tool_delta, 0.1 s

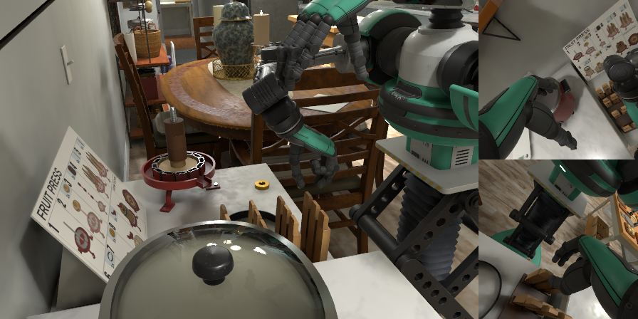R 132 393 742, -3 100 0, 97 3 23, 24, tips 15 27 124, 24 66 125, 6 67 126, -10 40 66, -22 39 60. L 114 137 571, 0 100 0, 97 0 23, 96, tips 15 12 123, 21 -106 124, 4 -106 125, -13 -107 122, -28 -104 102. Base. Camera 591, -1 42 91, 100 3 0

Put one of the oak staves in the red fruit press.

R500499503500500500499t500500500i500500500m500500499l500500500 L500500500 B500500500
